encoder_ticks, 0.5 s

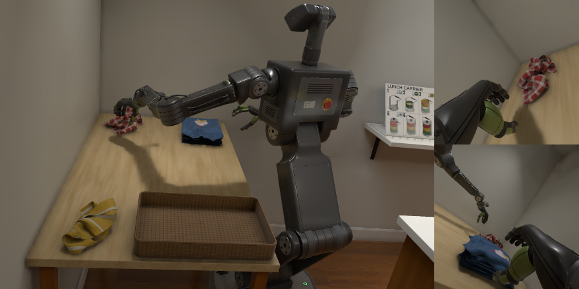R joints 47 44 -85 102 -144 -17 -163, 434 16 118, 31 72 -62, 24 57 79, 73, tips 15 2 125, 21 91 126, 4 91 125, -12 91 122, -27 91 109. L joints 13 67 -17 87 34 -39 43, 532 554 115, 28 12 -95, -89 -35 -30, 51, tips 15 -14 125, 21 -80 125, 4 -81 126, -12 -81 122, -28 -83 110. Torso joints 442. Base. Camera -1130 977 722, 81 -45 -38, -43 -89 13
2581,2553,1083,3206,412,1853,192,73,15,2,125,21,91,126,4,91,125,-12,91,122,-27,91,109,2190,2813,1855,3041,2434,1601,2532,51,15,-14,125,21,-80,125,4,-81,126,-12,-81,122,-28,-83,110,442,0,0,2048

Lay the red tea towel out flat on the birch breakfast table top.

2581,2553,1083,3206,412,1853,192,73,15,3,125,21,91,126,4,91,125,-12,91,121,-27,92,108,2361,2700,1788,2907,2423,1501,2466,40,15,-19,124,21,-74,126,4,-75,126,-12,-75,122,-28,-77,110,442,0,0,2048
